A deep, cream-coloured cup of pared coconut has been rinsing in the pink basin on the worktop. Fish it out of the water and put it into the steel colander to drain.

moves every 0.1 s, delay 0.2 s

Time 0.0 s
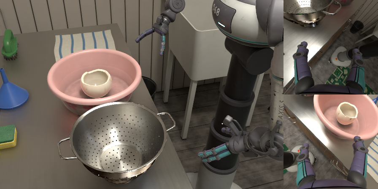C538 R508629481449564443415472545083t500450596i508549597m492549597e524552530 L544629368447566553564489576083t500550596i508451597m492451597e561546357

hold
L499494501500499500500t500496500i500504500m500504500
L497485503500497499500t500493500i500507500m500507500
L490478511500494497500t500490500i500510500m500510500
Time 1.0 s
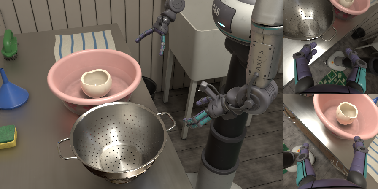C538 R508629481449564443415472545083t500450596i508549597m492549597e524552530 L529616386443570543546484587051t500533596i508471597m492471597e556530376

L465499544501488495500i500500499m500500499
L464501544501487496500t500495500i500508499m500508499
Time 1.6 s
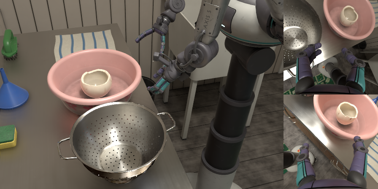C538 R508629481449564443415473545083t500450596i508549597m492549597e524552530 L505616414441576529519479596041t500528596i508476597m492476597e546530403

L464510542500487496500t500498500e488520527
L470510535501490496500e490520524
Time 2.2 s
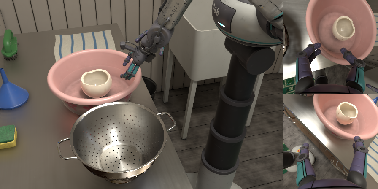C538 R508629481449564443415473545083t500450596i508549597m492549597e524552530 L487622435443580517497477597038t500525596i508476597m492476597e540541417

L487507515501495498500e491516498
L485511516500495498500e488523497
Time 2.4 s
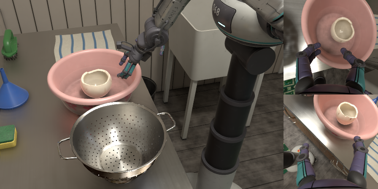C538 R508629481449564443415472545083t500450596i508549597m492549597e524552530 L485623437443581516494476597038t500525596i508476597m492476597e539542417

L482516516500494497500e487530497
L482518515500494497500e487535496
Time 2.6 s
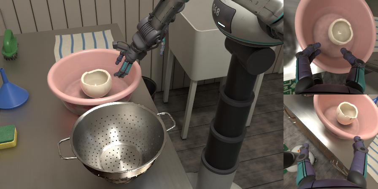C538 R508629481449564443415472545083t500450596i508549597m492549597e524552530 L481626441444581514489476596038t500525596i508476597m492476597e536548416

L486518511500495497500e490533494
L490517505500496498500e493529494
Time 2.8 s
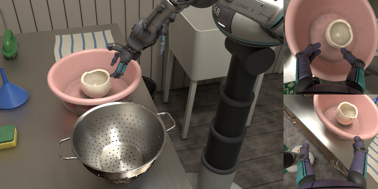C538 R508629481449564443415473545083t500450596i508549597m492549597e524552530 L477630444445583512484476596038t500525596i508476597m492476597e533556415

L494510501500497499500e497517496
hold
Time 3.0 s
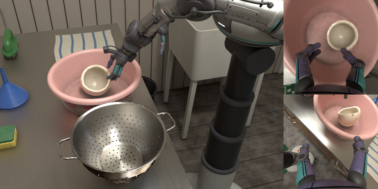C538 R508629481449564443415473545083t500450596i508549597m492549597e524552530 L476632446446584510481476595038t500525596i508476597m492476597e532559415

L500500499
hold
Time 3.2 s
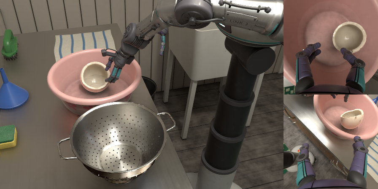C538 R508629481449564443415473545083t500450596i508549597m492549597e524552530 L474634446447584509480476595038t500525596i508476597m492476597e531564414

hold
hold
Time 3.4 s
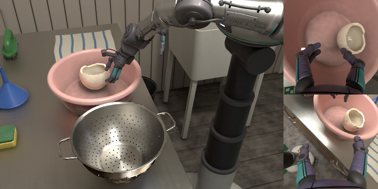C538 R508629481449564443415473545083t500450596i508549597m492549597e524552530 L474634445447584509480476595038t500525596i508476597m492476597e531564414

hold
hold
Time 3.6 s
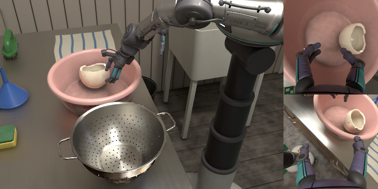C538 R508629481449564443415473545083t500450596i508549597m492549597e524552530 L474634445446584509480476595038t500525596i508476597m492476597e531564414

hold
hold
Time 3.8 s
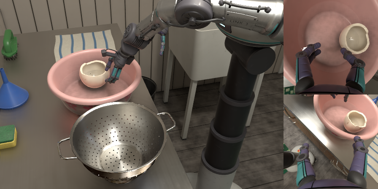C538 R508629481449564443415473545083t500450596i508549597m492549597e524552530 L474634445446584509480476595038t500525596i508476597m492476597e531564414

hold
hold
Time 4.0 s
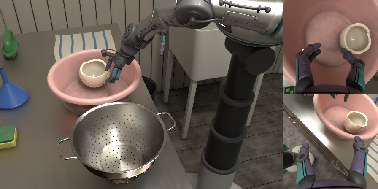C538 R508629481449564443415473545083t500450596i508549597m492549597e524552530 L474634445446584509480476595038t500525596i508476597m492476597e531564414

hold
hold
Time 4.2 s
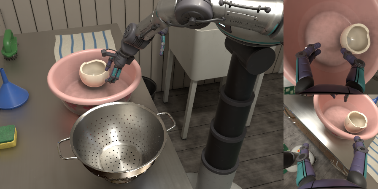C538 R508629481449564443415473545083t500450596i508549597m492549597e524552530 L474634445446584509480476595038t500525596i508476597m492476597e531564414

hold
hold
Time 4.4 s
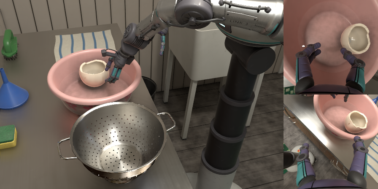C538 R508629481449564443415473545083t500450596i508549597m492549597e524552530 L474634445446584509480476595038t500525596i508476597m492476597e531564414

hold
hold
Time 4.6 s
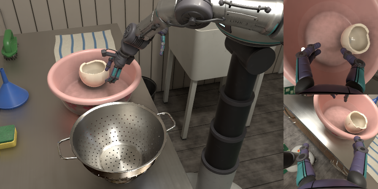C538 R508629481449564443415473545083t500450596i508549597m492549597e524552530 L474634445446584509480476595038t500525596i508476597m492476597e531564414

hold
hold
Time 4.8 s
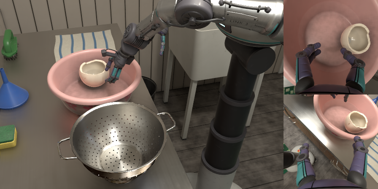C538 R508629481449564443415473545083t500450596i508549597m492549597e524552530 L474634445446584509480476595038t500525596i508476597m492476597e531564414

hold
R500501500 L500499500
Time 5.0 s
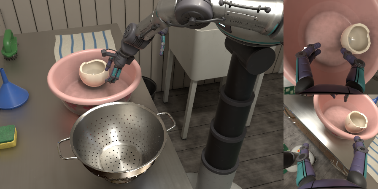C538 R508629481449564443415473545083t500450596i508549597m492549597e524552530 L474634445446584509480476595038t500525596i508476597m492476597e531564414

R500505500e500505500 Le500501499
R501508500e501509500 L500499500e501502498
